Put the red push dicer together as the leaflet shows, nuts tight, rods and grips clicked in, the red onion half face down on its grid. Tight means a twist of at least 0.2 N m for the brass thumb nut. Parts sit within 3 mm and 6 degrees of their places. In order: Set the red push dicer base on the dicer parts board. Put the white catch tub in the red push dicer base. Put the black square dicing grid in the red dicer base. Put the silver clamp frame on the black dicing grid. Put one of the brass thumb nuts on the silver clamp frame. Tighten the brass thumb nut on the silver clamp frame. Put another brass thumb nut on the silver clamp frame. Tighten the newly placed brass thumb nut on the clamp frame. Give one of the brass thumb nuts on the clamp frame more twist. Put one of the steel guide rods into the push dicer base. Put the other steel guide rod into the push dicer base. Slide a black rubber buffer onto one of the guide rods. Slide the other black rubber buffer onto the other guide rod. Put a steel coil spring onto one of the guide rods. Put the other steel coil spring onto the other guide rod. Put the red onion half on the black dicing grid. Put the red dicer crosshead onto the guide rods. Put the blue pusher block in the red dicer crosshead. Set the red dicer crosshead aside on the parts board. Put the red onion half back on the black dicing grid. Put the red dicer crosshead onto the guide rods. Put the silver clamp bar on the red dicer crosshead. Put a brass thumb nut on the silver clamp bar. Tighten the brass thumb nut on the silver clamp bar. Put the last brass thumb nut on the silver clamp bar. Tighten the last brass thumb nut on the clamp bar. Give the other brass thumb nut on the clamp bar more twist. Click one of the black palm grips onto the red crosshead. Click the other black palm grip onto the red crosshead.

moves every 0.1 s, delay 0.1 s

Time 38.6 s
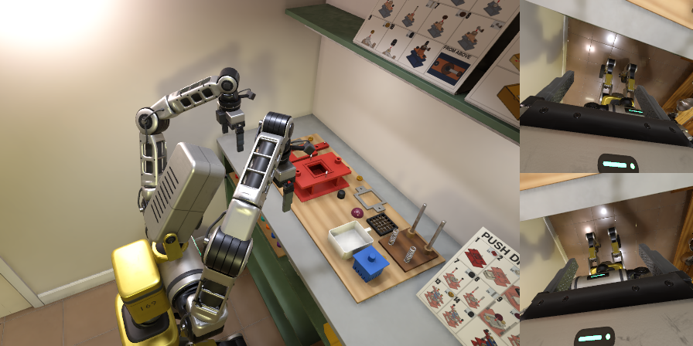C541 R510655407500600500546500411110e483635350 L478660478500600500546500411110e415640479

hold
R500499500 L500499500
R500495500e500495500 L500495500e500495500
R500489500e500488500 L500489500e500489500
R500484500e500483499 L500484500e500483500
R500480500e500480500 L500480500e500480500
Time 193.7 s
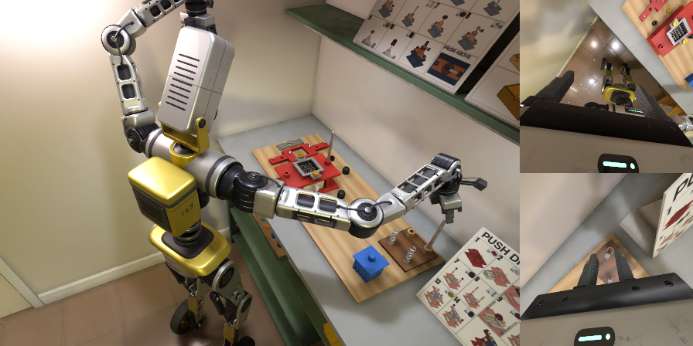C541 R648693419537593495488500401030e566657388 L452607534500600500580500440110e394587508

hold
hold
R499506500
R499513499501501500500
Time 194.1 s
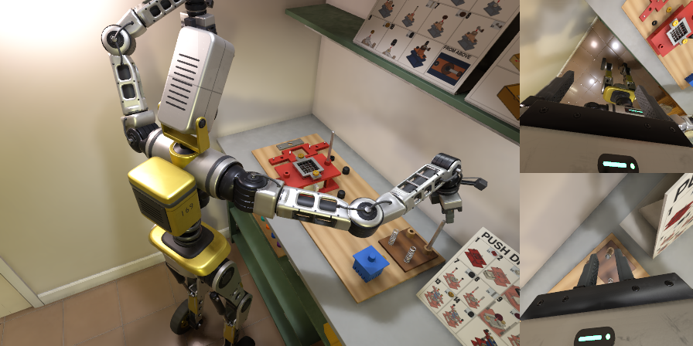C541 R648694419537593495488500401030e566657388 L452607534500600500580500440110e394587508

R500517499
R500517499
R499515500
R500513500
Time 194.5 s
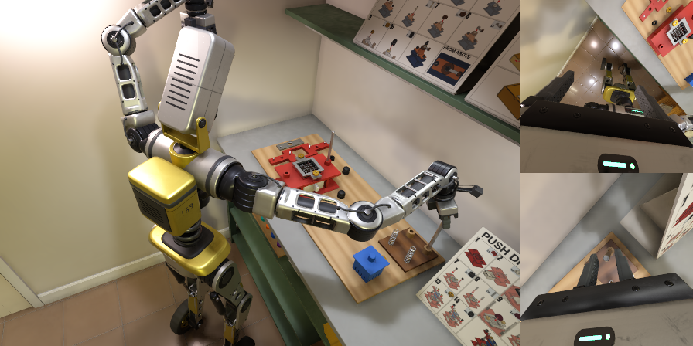C541 R648701419537593496487500401030e565659387 L452607534500600500580500440110e394587508

R500510500
R500506500
R500503500
hold
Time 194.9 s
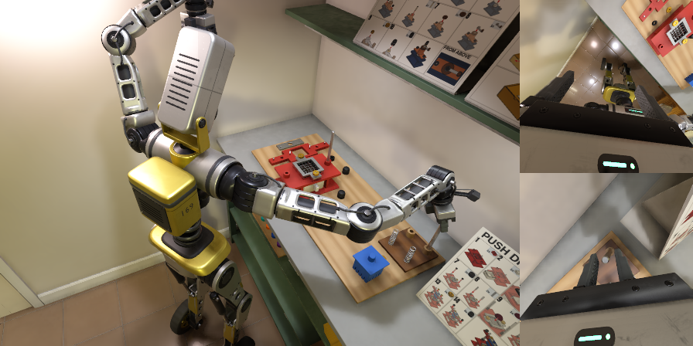C541 R648704419537593496487500401030e565659386 L452607534500600500580500440110e394587508

hold
hold
R500500500500500500470
hold
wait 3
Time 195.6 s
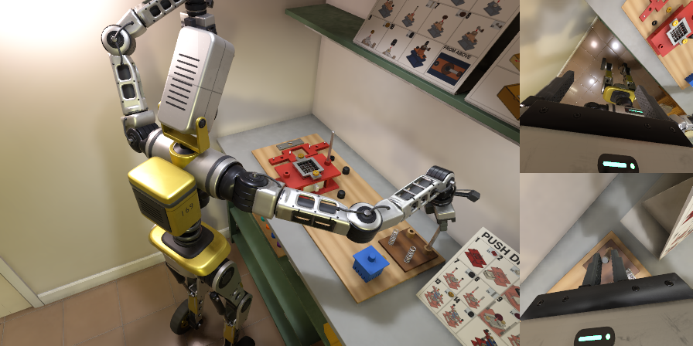C541 R648704419537593496487500401011e565659386 L452607534500600500580500440110e394587508

hold
R500492500
R500480500
R497472502
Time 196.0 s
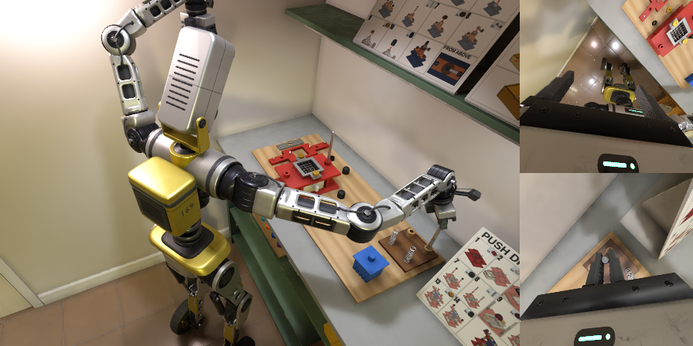C541 R648701419537593496487500401011e565659387 L452607534500600500580500440110e394587508

R491473506500499500500
R482480513500496500500
R470488522500490500500
R459493530500484500500
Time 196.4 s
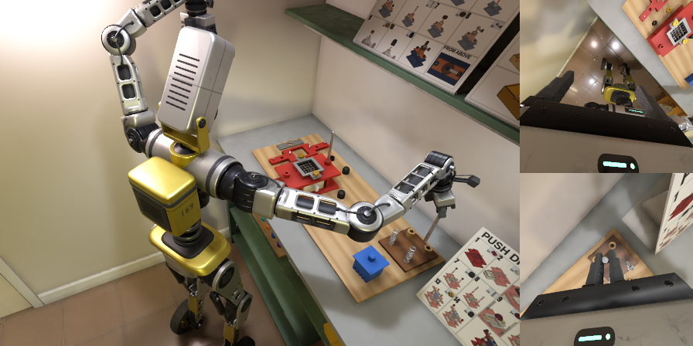C541 R641692424537593498494500400011e564657383 L452607534500600500580500440110e394587508

R452493535500479500500
R448493539500475501500
R446493540500472501500
R446494540500470500500
